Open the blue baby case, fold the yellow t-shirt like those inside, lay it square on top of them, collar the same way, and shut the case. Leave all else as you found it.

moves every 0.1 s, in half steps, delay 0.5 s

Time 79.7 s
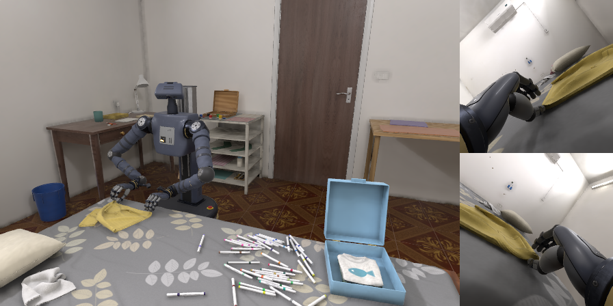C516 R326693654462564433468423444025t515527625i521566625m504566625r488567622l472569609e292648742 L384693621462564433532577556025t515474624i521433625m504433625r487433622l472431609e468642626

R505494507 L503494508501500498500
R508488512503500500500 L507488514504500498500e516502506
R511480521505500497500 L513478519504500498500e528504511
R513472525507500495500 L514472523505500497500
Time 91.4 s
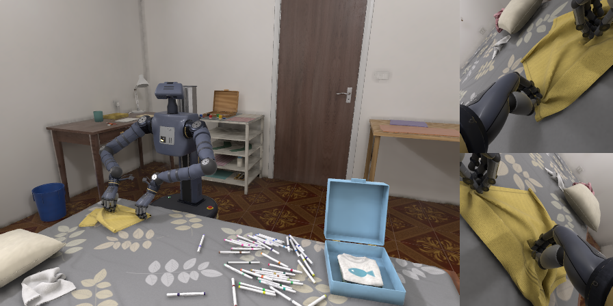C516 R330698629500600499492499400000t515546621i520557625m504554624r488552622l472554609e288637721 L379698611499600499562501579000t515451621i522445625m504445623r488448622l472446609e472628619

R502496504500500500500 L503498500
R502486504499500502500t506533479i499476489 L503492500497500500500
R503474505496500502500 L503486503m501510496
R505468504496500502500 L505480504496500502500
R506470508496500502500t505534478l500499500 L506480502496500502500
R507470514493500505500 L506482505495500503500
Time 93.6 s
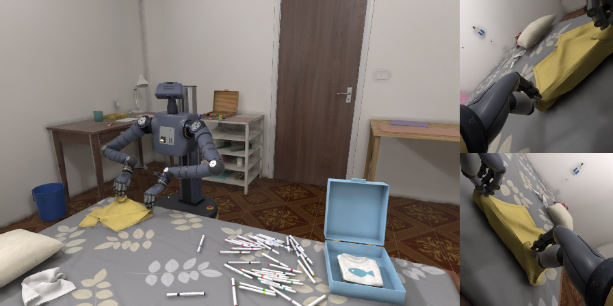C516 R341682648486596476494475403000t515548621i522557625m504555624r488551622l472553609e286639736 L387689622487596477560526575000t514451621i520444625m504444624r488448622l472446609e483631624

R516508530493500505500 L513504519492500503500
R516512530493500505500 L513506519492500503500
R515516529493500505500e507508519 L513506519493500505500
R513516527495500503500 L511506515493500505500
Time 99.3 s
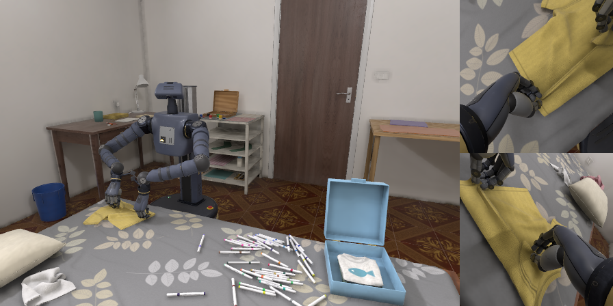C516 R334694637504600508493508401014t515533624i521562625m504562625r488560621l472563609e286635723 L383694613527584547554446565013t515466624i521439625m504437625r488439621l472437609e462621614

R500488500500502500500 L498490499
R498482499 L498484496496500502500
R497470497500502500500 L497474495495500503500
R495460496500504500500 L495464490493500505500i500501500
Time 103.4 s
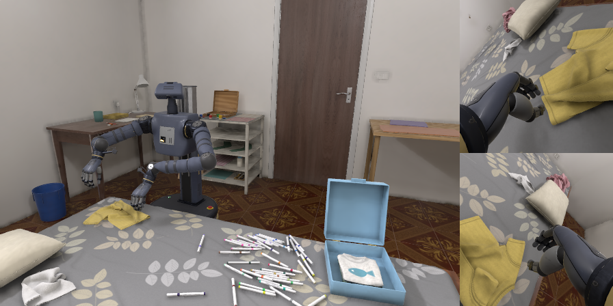C516 R315653619502600503470503405031t515524624i521570625m504570625r488571621l472573609e283617711 L378682605500600500557500582025t515473624i521433625m504432625r488432621l472429609e471620615

hold
hold
hold
hold
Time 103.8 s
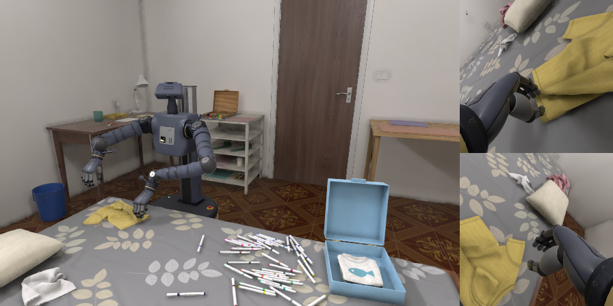C516 R315652619502600503470503405031t515524624i521570625m504570625r488571621l472573609e283617711 L378694606500600500556500583027t515474624i521432625m504432625r488432621l472429609e471626617

hold
L500502500
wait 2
L500502500
L500504500
hold
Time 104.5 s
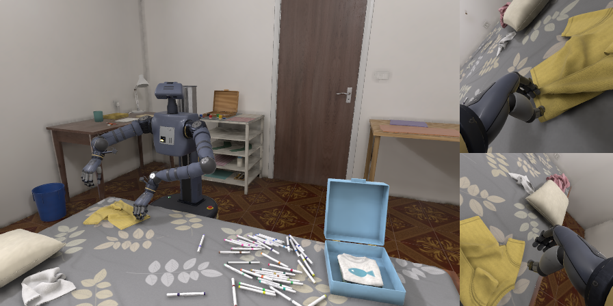C516 R315653619502600503470503405031t515524624i521570625m504570625r488571621l472573609e283617711 L378695606500600500556500583027t515474624i521432625m504432625r488432621l472429609e471626618

L502502501
L502502501
L500504500
Lt500498500i500503500m500502500r500503500l501503500
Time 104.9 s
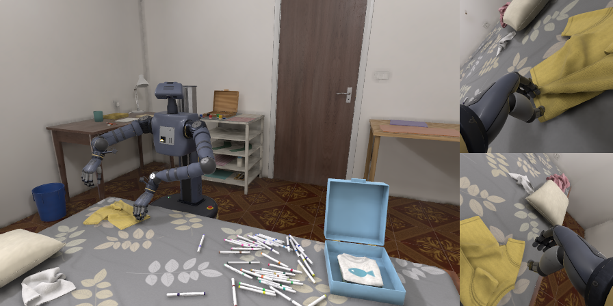C516 R315653619502600503470503405031t515524624i521570625m504570625r488571621l472573609e283617711 L378696606500600500556500583027t515474624i521432625m504432625r488432621l472429609e471626618

L500504500t501486496i500507498m500504499r500505500l501506500
Lt503470489i500515495m500508497r500505500
L500504500t504465484i499518493m500510496r500504500l500504500
Lt502479491i499511497m500507498r500503500l500503500
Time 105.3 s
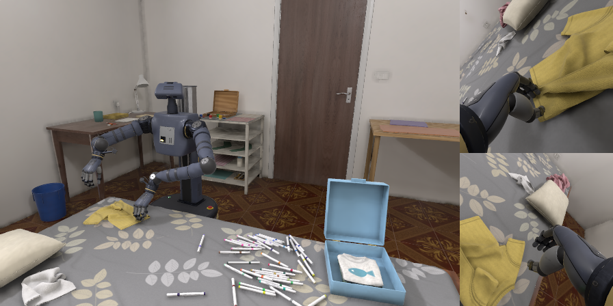C516 R315653619502600503470503405031t515524624i521570625m504570625r488571621l472573609e283617711 L379696606500600500556500583027t515474624i521432625m504432625r488432621l472429609e471627618

L500502500t501490496i500508498m500503500r500503500l500503500
L500502500t501497499i500506499r500503500l500503500
L500504500t500500501i500504500m500501501r500504500l500503500
Lt499503502i500503500l500503500
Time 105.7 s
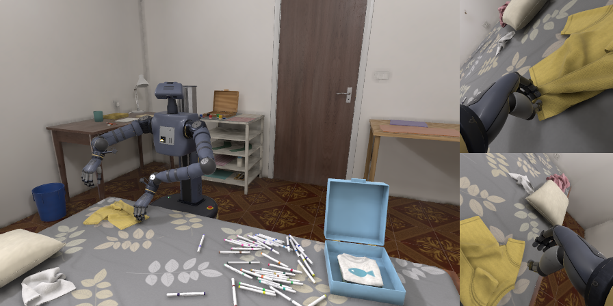C516 R315653619502600503470503405031t515524624i521570625m504570625r488571621l472573609e283617711 L378697606500600500556500583000t517455618i521441622m504440623r488437621l473435609e471627618

L502504501t499505502i500501500m500500501r500503500
Lt499505502l500502500
Lt499505502i500499501
Lt500504502
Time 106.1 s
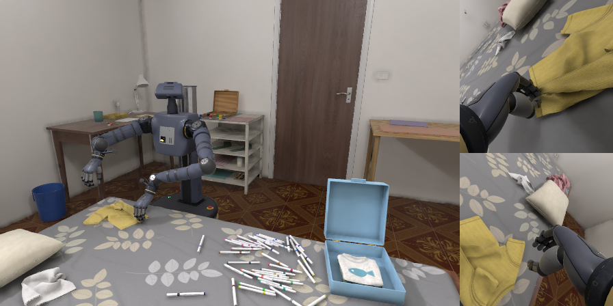C516 R315653619502600503470503405031t515524624i521570625m504570625r488571621l472573609e283617711 L378698606500600500556500583000t516455620i521441624m504441624r488441621l473439609e470627618

Lt500504502i500498501m500498501r500499500l500499500
L502506501t500506502i500496501m500497501r500495500l500495500
Lt500507501i500495501m500496501r500493500l500493500
Lt500507501m500496501r500494500l500494500
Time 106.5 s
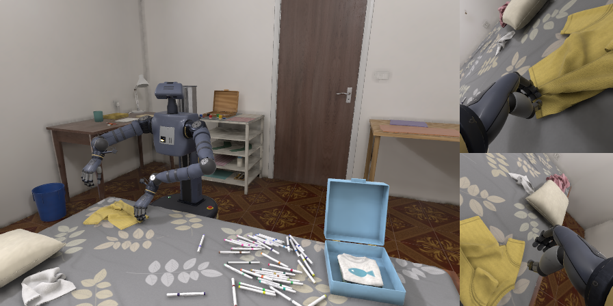C516 R315652619502600503470503405031t515524624i521570625m504570625r488571621l472573609e283617711 L378698606500600499556501583005t515461623i521442625m504441624r488444621l472442609e470627618

Lt500508501i501495501m500496501
L500504500t500505501i501497501m500498502r500501500l500501500
Li501496501
Lt500497499i500499500m500499500r500506500l500506500
Lt501489497i500504499m500500499
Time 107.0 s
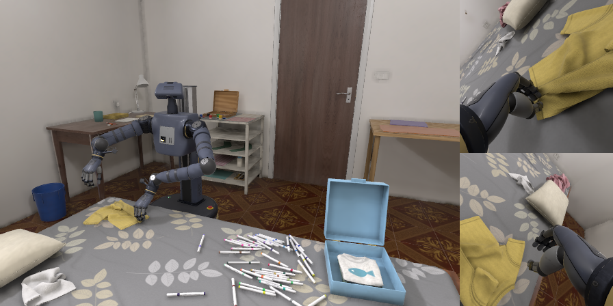C516 R315652619502600503470503405031t515524624i521570625m504570625r488571621l472573609e283617711 L378698606500600499556501583010t515465624i520441625m504439624r488438621l472436610e471627618

Lt502481494i499508498m500503499
Lt503471487i499515494m500506497
L502504501t505468481i499519491m500509496
Lt505469481i499520491m500509497r500501500l500501500
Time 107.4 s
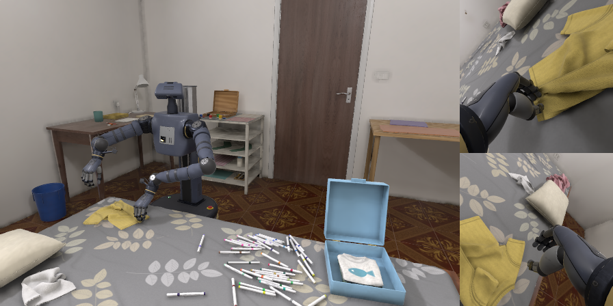C516 R315652619502600503470503405031t515524624i521570625m504570625r488571621l472573609e283617711 L378698606500600499556501583013t515468624i521440625m504440625r488439621l472437610e470627618

hold
L502506501t505472482i496521490m501508497r500502500l500502500
Lt505472483i495522491r500503500l500503500
L502504501i496522490m501509496
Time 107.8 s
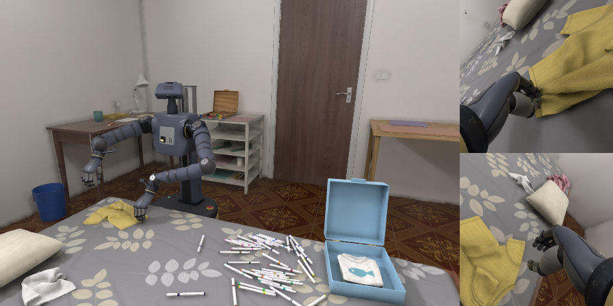C516 R315652619502600503470503405031t515524624i521570625m504570625r488571621l472573609e283617711 L378698606500600499556501583000t516455620i522442624m504443623r488443621l472441610e470627618

Li497523490
Lt506472482i497524489m501510496r500502500l500502500
hold
Lt506471481m501511496
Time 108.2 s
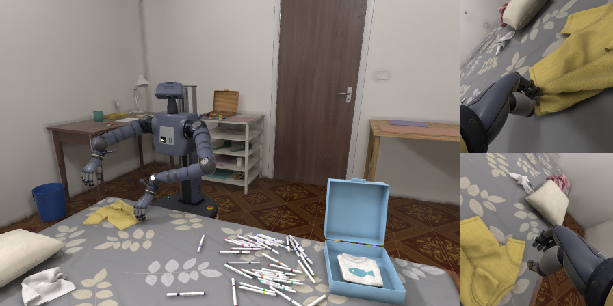C516 R315652619502600503470503405031t515524624i521570625m504570625r488571621l472573609e283617711 L378698606499600499557501583000t515451619i522442625m504444623r488445621l472443610e471627618

Li497525489r500501500
hold
Lt506470481m501511495r500501500l501501500
Lt506469480i497525488r500501500
Lr500501500l500502500
Lr500501500
L500500500500500500500
L502500501499500502500
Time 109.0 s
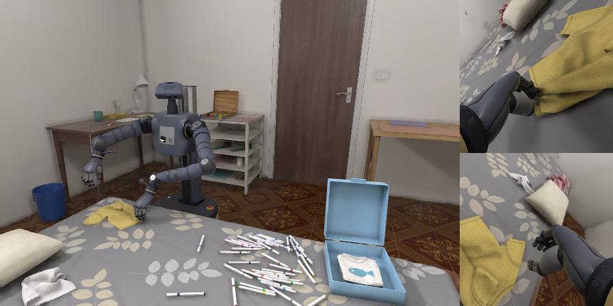C516 R315652619502600503470503405031t515524624i521570625m504570625r488571621l472573609e283617711 L378697606499600499557501582000t515451620i522443626m504445625r488449621l472446610e471627618

L503498503496500502500
L506494505492500503500m501512494
L509486508488500505500
L509484511482498508500
L511486515479500511500
L513492519479500511500
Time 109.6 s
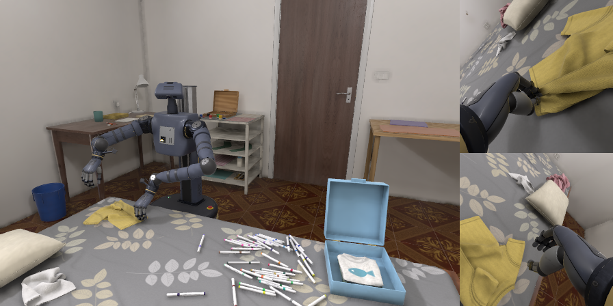C516 R315653619502600503470503405031t515524624i521570625m504570625r488571621l472573609e283617711 L378697606499600499556502582000t515451620i523443626m504445625r488450621l472448610e471627618

L514496523478500513500t506469480
L514498526475500513500
L516498527477500511500e517520517
L516500527478500513500e514518518
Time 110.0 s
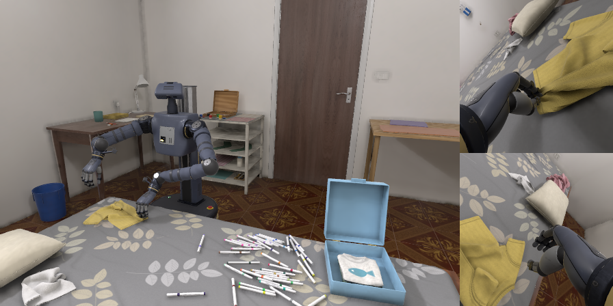C516 R315652619502600503470503405031t515524624i521570625m504570625r488571621l472573609e283617711 L380695608494599488556513582000t515451620i523443626m505444625r488450621l472448610e474629620

L514502526477500514500i496526487
L514504526478500513500
L514506526478500513500
L513506525478500513500i496526487
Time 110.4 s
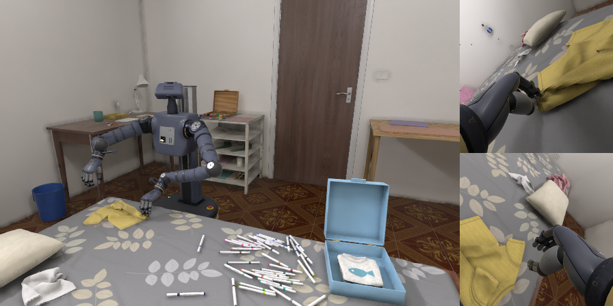C516 R315652619502600503470503405031t515524624i521570625m504570625r488571621l472573609e283617711 L383693612485595471554532578000t515450620i523443626m505444625r488450621l472448610e479633624

L510508522479500511500
L508506518485500508500
L506506511489500506500
L503504505
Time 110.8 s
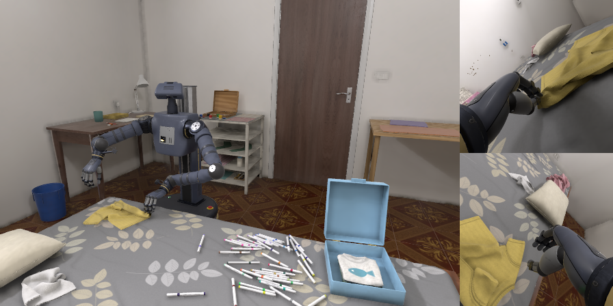C516 R315652619502600503470503405031t515524624i521570625m504570625r488571621l472573609e283617711 L386693618475586455549551570000t515450620i523443626m505444625r488450621l472448610e482639629

L503502503497500500500
hold
hold
hold
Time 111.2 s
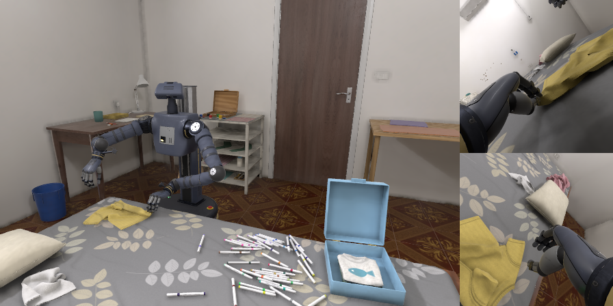C516 R315653619502600503470503405031t515524624i521570625m504570625r488571621l472573609e283617711 L388694621469578445545563563000t515450620i522442626m505444625r488450621l472448610e483643633

hold
hold
L500498500t505474483i497524489m500511495r500499500l500499500
L500496500t503489494i498514494m500505497r500496500l500495500
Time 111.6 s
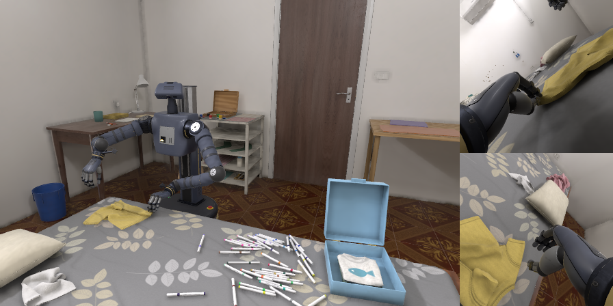C516 R315653619502600503470503405031t515524624i521570625m504570625r488571621l472573609e283617711 L388695622469577444545564563000t515450620i522442626m505444625r488450621l472448610e483643634

L500496500t501515503i498496499m500492500r500485501l500487500
L500496500t500526504i498488499m500486500r500481501l501485500
L500496500t501529504i499486499m500485500r500486500l500487500
L500496500t500518502i500490500m500492500r500493499l501491500
Lt500505500i500497500m500498500l500495500
Lt500499500r500499500
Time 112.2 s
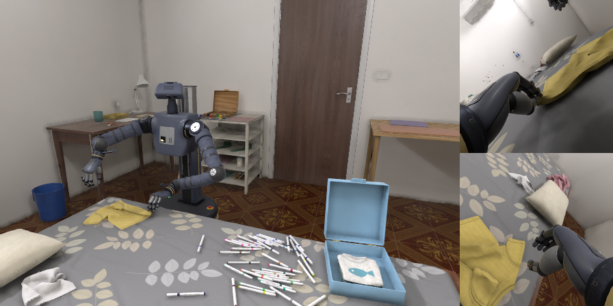C516 R315653619502600503470503405031t515524624i521570625m504570625r488571621l472573609e283617711 L388694622469577444545564563000t514452620i522442626m504443625r488444622l472443610e483643633

Li500501500
hold
hold
hold
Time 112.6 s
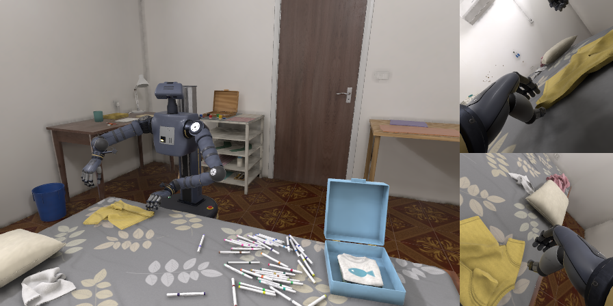C516 R315653619502600503470503405031t515524624i521570625m504570625r488571621l472573609e283617711 L388693622469577444545564563034t515478624i521429625m504429625r488430621l473428610e483643633

hold
L500498503
L502494504e498496496
L505490507e500494494
L505486510
L506484511
L508482512
L508480515
L507480514
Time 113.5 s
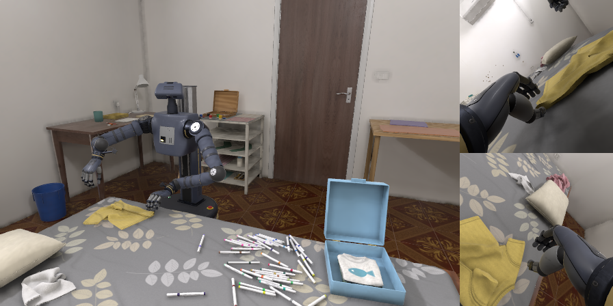C516 R315653619502600503470503405031t515524624i521570625m504570625r488571621l472573609e283617711 L388692622469577444545564563032t515477624i521430625m504430625r488429622l472428610e483642633

L506484511
L506486511
L505488510
L503492505
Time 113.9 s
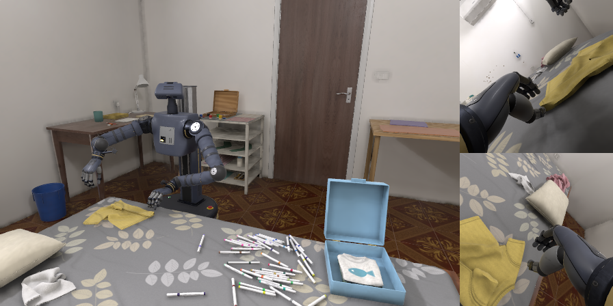C516 R315653619502600503470503405031t515524624i521570625m504570625r488571621l472573609e283617711 L390689625469577444545563563032t515477624i521430625m504430625r488430622l472428610e485642633

hold
hold
hold
L497490495504500498500t500497500
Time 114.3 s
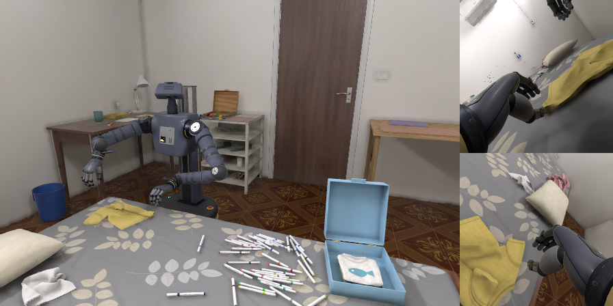C516 R315653619502600503470503405031t515524624i521570625m504570625r488571621l472573609e283617711 L391685628469577444545563563032t515477624i521430625m504430625r488430622l472428610e486641633

L492480491507502495500t500492499i500503500m500502500r500501500l500501500
L488470484512502492500t500497499i500501500m500501500
L484462478516502490500t501490497i500505499m500503499r500502500l500502500e495466472
L481456470519502487500t499500500i500500501m499500500
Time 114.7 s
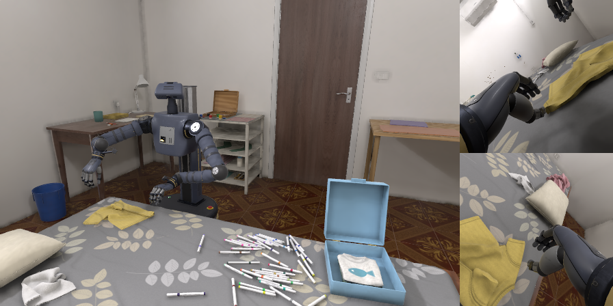C516 R315653619502600503470503405031t515524624i521570625m504570625r488571621l472573609e283617711 L391685628469577444545564563032t515477624i521430625m504430625r488430622l472428610e486641633

L475456465522504484500t500494499i500503500m500502500r500502500
L472462462523504486500t499503501i500499500m500500501r500501500
L471470461522504487500t501495499i500504499m500503500r500501500l500501500
L469476459522504487500t500506501i500499500m500501500
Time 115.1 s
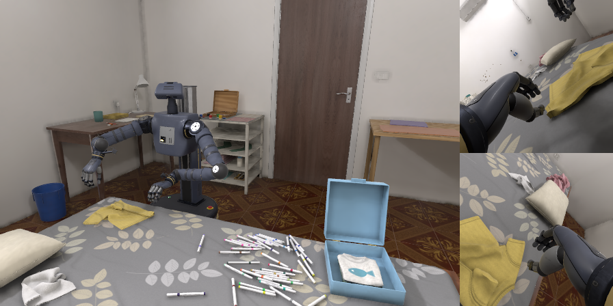C516 R315652619502600503470503405031t515524624i521570625m504570625r488571621l472573609e283617711 L390680625472582450548557566025t515471623i521432625m504431625r488430622l472429610e486639631

L466476457522502487500t500505501i500498500e472462468
L466478454522502487500i500499501e465460470
L463480451522502487500i500499500r500501500l500501500
L461484450522504487500t500495500i500502500m500501500
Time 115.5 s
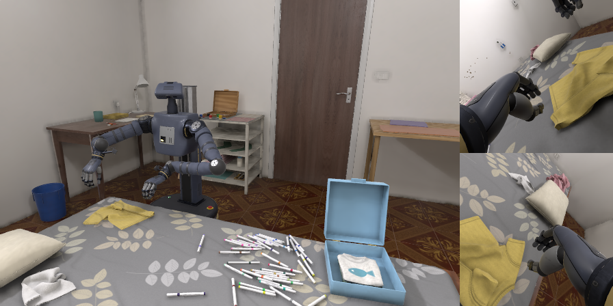C516 R315653619502600503470503405031t515524624i521570625m504570625r488571621l472573609e283617711 L384672617481592466556539573019t515468623i521434625m504433625r488432622l472430610e483628623

L461486450521504489500t500501500i501500500m500499500
L462490453519502490500t500495499i500503500m500501500
L466494460516502490500t500502500i500501500
L475496468511502494500t500502501m500501500
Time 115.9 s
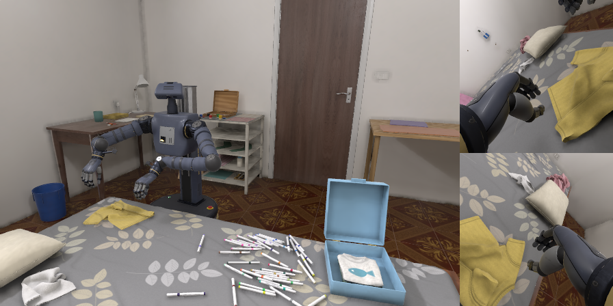C516 R315653619502600503470503405031t515524624i521570625m504570625r488571621l472573609e283617711 L378668609489597480560523577024t515472624i521433625m504433625r488433622l472431610e478622618

L483496477507500495500i500499500
L489498488504500498500
hold
hold
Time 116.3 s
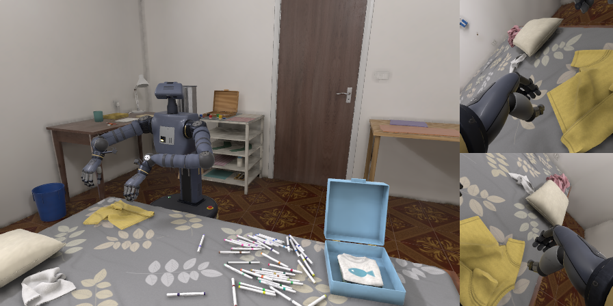C516 R315653619502600503470503405031t515524624i521570625m504570625r488571621l472573609e283617711 L369665599497600495563506578020t515470623i521435625m504434625r488434622l472431610e469617614

L502500501
hold
hold
R499506492500498500500i500499500r500499500 L497506495e497494497
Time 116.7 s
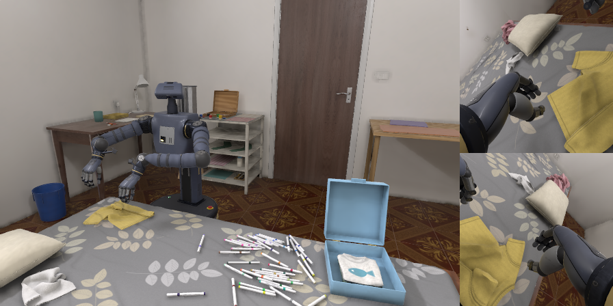C516 R315653619502600503470503405031t515524624i521570625m504570625r488571621l472573609e283617711 L366665595500600500563500577023t515473625i521434625m504434625r488434622l472431610e463615612

R499514483500494500500l500499500 L492512491500502500500t500499500
R498526475500492500500t501506499i500497499m500499499 L486518485500504500500
R498534466497490500500t500502500i500498500m500498500r500498500l500498500 L483524483500506500500l500501500
R499542459497486500500t501508498i500496499 L482530479498506499500
R496546456499484502500t500500501i500499501m500498501r500498500l500498500 L480534477498508499500
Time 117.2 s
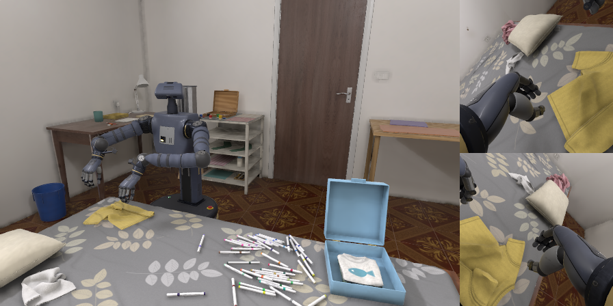C516 R315653618502600503470503405031t515524624i521570625m504570625r488571621l472573609e283617710 L366665595500600500563500577023t515473625i521434625m504434625r488434622l472431610e463615612

R497550458499484502500t500508498i500497499m500498499 L482536479500508500500
R499552462497484500500t499498501i500499500m500498500r500498500l500498500 L485538481500506500500t500499499r500501500
R498554466497484500500t500505499i500497499m500498499 L485538484499506502500t500499500i500501500m500501500
R498554469497484500500t500497502i500500501m500499501r500498500l501498500 L489538485499508502500
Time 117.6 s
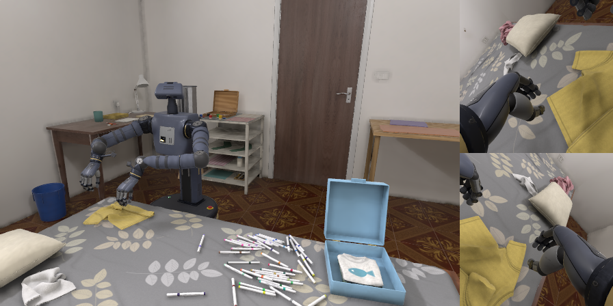C516 R314659612501600502477503403026t515527624i521568625m504568625r488569621l472571609e286620707 L363669592500600500566500575022t515472625i521434625m504434625r488434622l472432610e460616612

R500556473496484502500t501506499i500498500m500499500 L492540488500508500500
R499558477496486502500t500497501i500501501 L492542491500506500500
R499558480497488500500 L495542493500504500500
R499558483500492500500e522514484 L497544495e490512505
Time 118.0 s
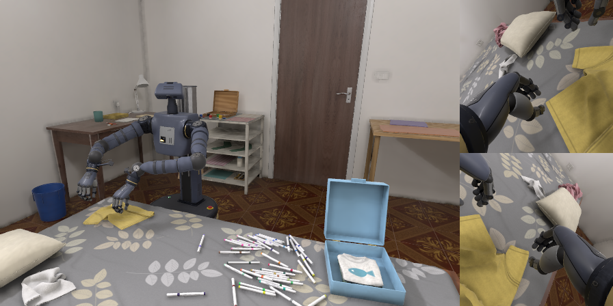C516 R314670603501600502489502401020t515531623i521565625m504566625r488567621l472569609e290624702 L359677588501600500570499572022t515471624i521434625m504434625r488434622l472432610e456620613

R501554487500496500500e520512486 L498540496499502502500t500501500
R498548490497496500500 L498534496499502502500
R498538496 L500526497
R500526497500498500500 L500520500
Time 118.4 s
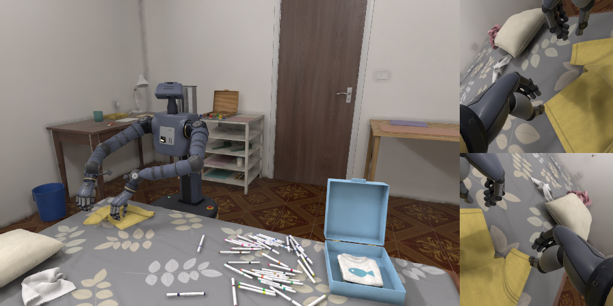C516 R313682597500600500500500400018t516532624i521565625m504565625r488565621l473568609e295628699 L357686585501600500573500568020t515471625i521435625m504435625r488435622l472432610e454624614

R500512497
hold
hold
hold
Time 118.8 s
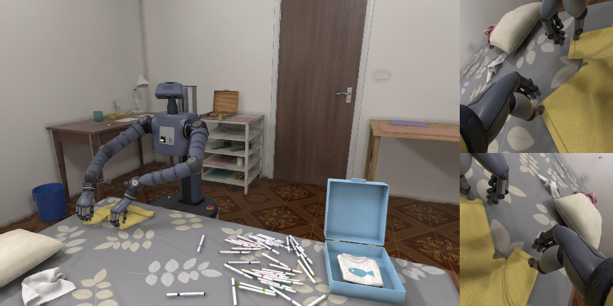C516 R313693595500600500504500400021t515529624i521565626m504565625r488565621l473567609e299631697 L357695584500600500574500567021t515471625i521435625m504435625r488435622l472432610e452626615

R500500500 L500500500
R500502500 L500502500
R500506500 L500504500
R502506501 L500504500
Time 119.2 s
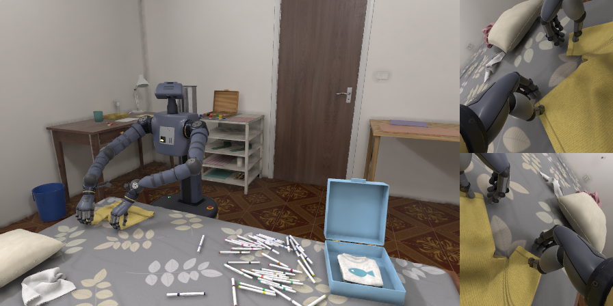C516 R313696594500600500505500400021t515529624i521565626m504565625r488565621l473567609e300632696 L357696584500600500574500567021t515472625i521435625m504435625r488435622l472432610e452627616

R502506501
R500506500 L500502500
R500506500 L500504500
R500506500
R500508500 L502502501
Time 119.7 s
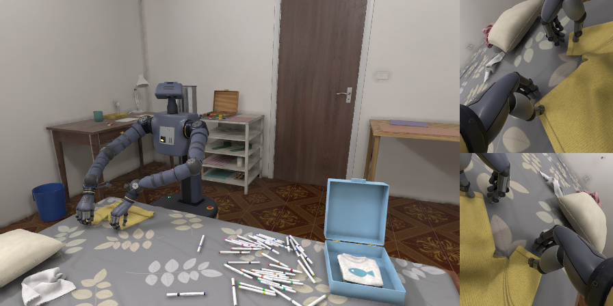C516 R313697594500600500505500400021t515529624i521565626m504565625r488565621l473567609e300632696 L357697584500600500574500567021t515472625i521435625m504435625r488435622l472432610e452627616

R500508500 L502502501
R499510502t500501500i500499500m500501501r500497500l500497500 L500504500t500499500i500499500r500503500l500503499
Rt500507498i500496499m500499500r500494500l500494500 L498504499t500493498i500502499m500501499r500505500l500506499
Rt500504500i500496500m500497500r500498500l500497500 L500504500t500497500i500502500m500503500r500503500l500503500
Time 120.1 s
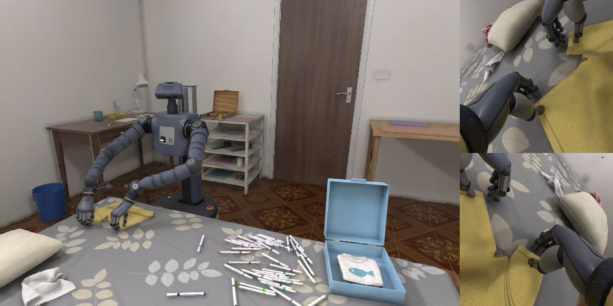C516 R313698594500600500505500400021t515529625i521565626m504565625r488565621l473567609e301633696 L357698584500600500574500567021t515472625i521435625m504435625r488435622l472432610e451627616

R499508502t501509498i500496499m500498499r500497500l500497500 L500504500t501491498i500503500m500502500r500503500l500502500
Rt502522493i500490497m500495498r500498500l500498500 Lt502479492i499510497m500505498
Rt500506498i500497499m500499499r500496500l500497500 Lt500501500i500501500m500501500r500499500l501499500
Rt501513495i500493498m500496499l500497500 L500504500t500495499i500503500m500502500r500502500l501503500
